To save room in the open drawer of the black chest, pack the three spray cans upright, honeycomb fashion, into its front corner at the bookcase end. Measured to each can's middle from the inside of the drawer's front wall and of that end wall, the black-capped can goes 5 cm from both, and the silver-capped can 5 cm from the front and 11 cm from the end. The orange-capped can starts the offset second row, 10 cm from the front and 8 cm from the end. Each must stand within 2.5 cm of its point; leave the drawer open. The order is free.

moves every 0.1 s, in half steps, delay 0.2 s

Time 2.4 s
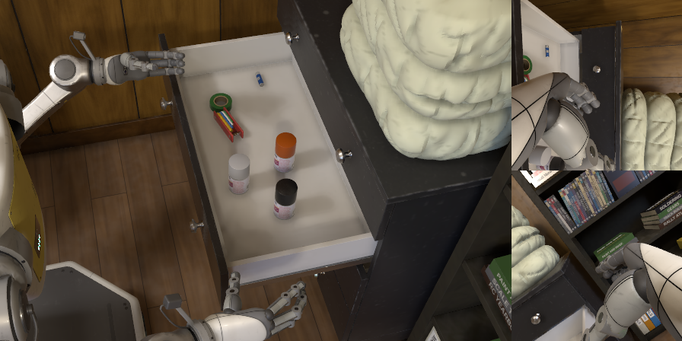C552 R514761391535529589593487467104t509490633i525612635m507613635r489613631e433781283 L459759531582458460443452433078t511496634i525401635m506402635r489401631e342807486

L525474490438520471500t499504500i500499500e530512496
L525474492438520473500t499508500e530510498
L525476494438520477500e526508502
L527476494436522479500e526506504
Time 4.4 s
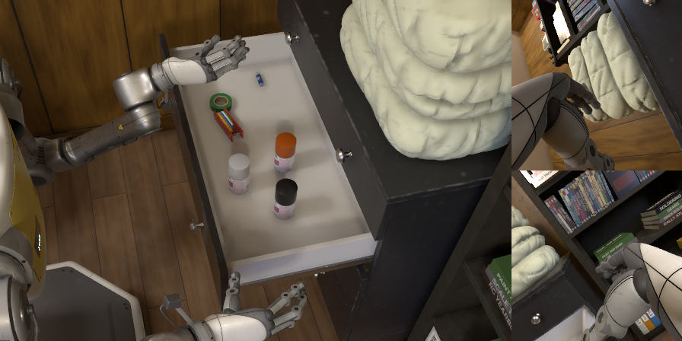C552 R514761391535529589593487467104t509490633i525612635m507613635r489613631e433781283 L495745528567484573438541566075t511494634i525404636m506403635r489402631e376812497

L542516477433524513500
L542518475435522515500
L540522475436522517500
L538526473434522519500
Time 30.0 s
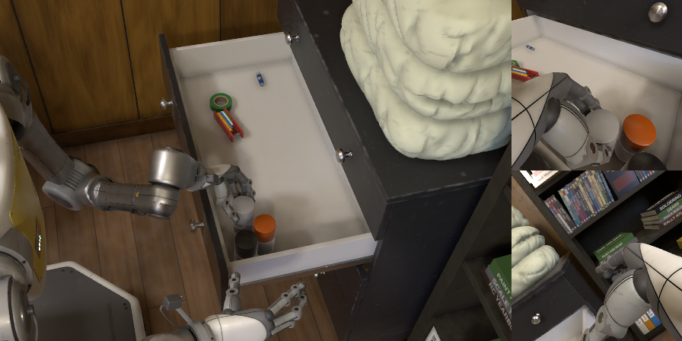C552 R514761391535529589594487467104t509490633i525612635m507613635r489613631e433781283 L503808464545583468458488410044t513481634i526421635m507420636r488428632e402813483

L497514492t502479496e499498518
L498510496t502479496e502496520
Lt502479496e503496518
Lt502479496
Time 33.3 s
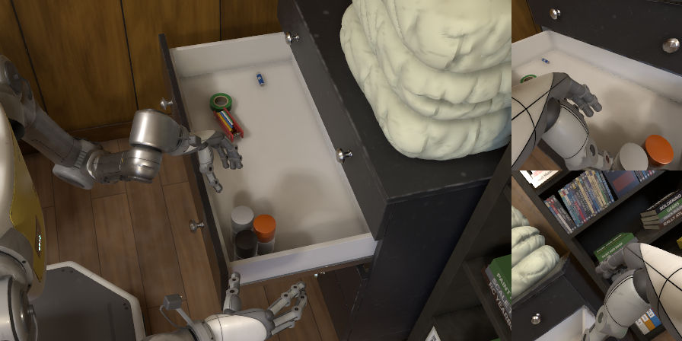C552 R514761391535529589594487467104t509490633i525612635m507613635r489613631e433781282 L494791475545583468458488410063t512489634i525410636m507409635r488409632e406809495

hold
hold
hold
hold
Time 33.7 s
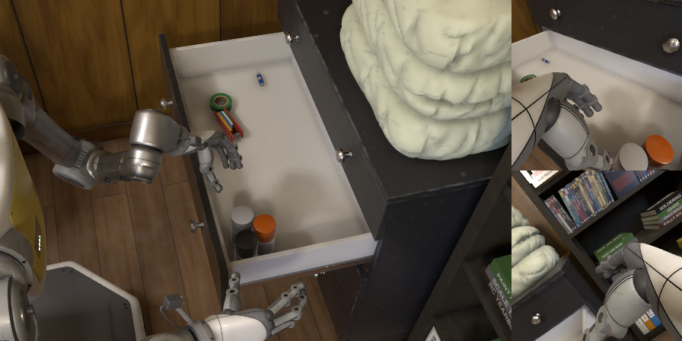C552 R514761391535529589594487467104t509490633i525612635m507613635r489613631e433781282 L494791475545583468458488410063t512489634i525410636m507409635r488409632e406809495

hold
hold
hold
hold
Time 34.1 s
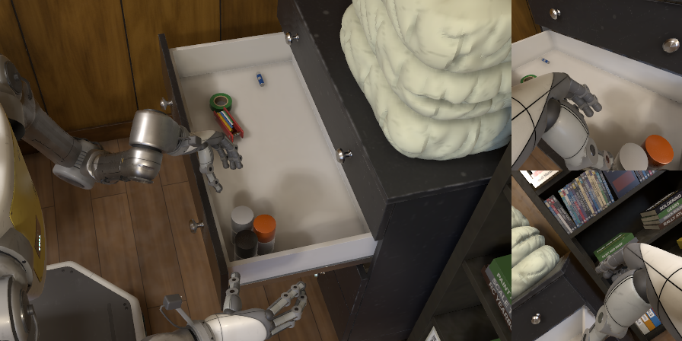C552 R514761391535529589594487467104t509490633i525612635m507613635r489613631e433781282 L494791475545583468458488410063t512489634i525410636m507409635r488409632e406809495

done
